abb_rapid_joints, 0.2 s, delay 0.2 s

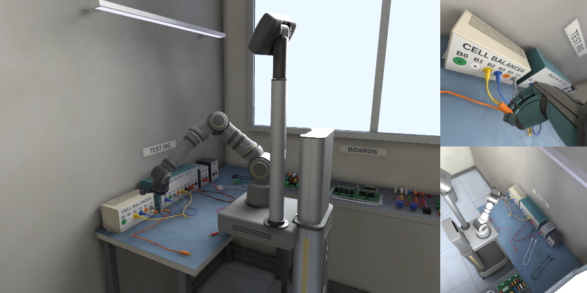R joints -10 41 40 101 -70 67 127, 449 224 88, -4 3 -100, 74 -67 -4, 6, tips 13 31 104, 17 51 106, 3 49 105. Torso joints 578. Base. Camera -374 1068 625, 50 -84 -22, -86 -51 -2
MoveAbsJ [-9.9,41.4,40.0,101.3,-69.6,66.6,126.9], vmax, fine, tool0;
g_MoveTo 6.1;
Set_thumb [12.5,31.1,104.2];
Set_index [16.8,50.8,105.6];
Set_middle [3.3,48.8,104.8];
Set_torso [578.4];
Set_base [0.0,0.0,0.0];

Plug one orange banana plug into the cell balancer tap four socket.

MoveAbsJ [-12.7,48.5,35.4,89.1,-63.6,74.6,141.2], vmax, fine, tool0;
g_MoveTo 0.0;
Set_thumb [15.3,50.1,96.2];
Set_index [16.6,36.7,100.4];
Set_middle [3.6,43.2,102.3];
Set_base [-0.1,0.0,0.0];
